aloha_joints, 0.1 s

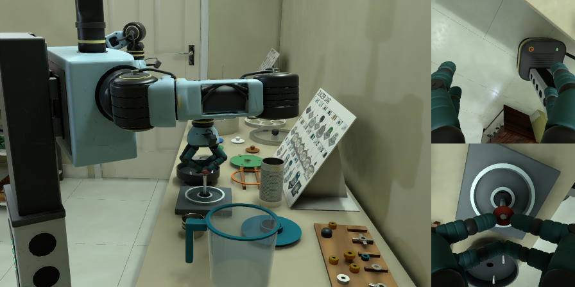R joints 93 26 -100 122 -92 84 106, 324 -39 85, -1 -5 -100, -98 18 0, 13, tips 19 -14 110, 19 15 109, -19 6 108, -19 -6 108. L joints 136 106 -110 133 -81 115 -58, 293 388 218, 0 0 -100, 0 -100 0, 112, tips 19 66 131, 19 -66 131, -19 -66 131, -19 66 131. Torso joints 678. Base. Camera -199 -992 521, 48 82 -31, 87 -50 2
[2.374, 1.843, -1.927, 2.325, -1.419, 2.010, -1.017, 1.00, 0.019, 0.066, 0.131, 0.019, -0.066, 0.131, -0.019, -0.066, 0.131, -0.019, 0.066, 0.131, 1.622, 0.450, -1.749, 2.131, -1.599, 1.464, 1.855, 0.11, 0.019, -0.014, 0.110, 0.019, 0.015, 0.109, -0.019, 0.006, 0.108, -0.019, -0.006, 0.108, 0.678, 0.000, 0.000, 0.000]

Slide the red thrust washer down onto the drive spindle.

[2.374, 1.843, -1.927, 2.325, -1.419, 2.011, -1.017, 1.00, 0.019, 0.066, 0.131, 0.019, -0.066, 0.131, -0.019, -0.066, 0.131, -0.019, 0.066, 0.131, 1.615, 0.448, -1.756, 2.129, -1.610, 1.458, 1.857, 0.00, 0.019, -0.011, 0.108, 0.019, 0.010, 0.105, -0.019, 0.004, 0.106, -0.019, -0.003, 0.106, 0.678, 0.000, 0.000, 0.000]
